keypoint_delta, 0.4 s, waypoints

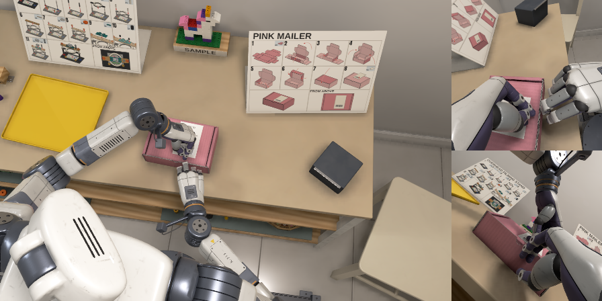R -129 1283 402, -11 78 61, -14 -62 77, 16, tips 15 31 124, 23 62 125, 6 63 125, -10 40 66, -22 39 59. L -131 1254 456, -3 93 -37, -94 -16 -31, 0, tips 14 -53 119, 20 -47 124, 4 -36 115, -10 -43 56, -22 -42 51. Base. Camera 1330, 0 94 35, 100 0 0

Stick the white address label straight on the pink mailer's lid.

R500495489505523471495478528t500483500i500517500m500525499r500500500l501500500 L495482502494498498502500501t503522507i507487503m499474507r500501503l501501503 B500500500
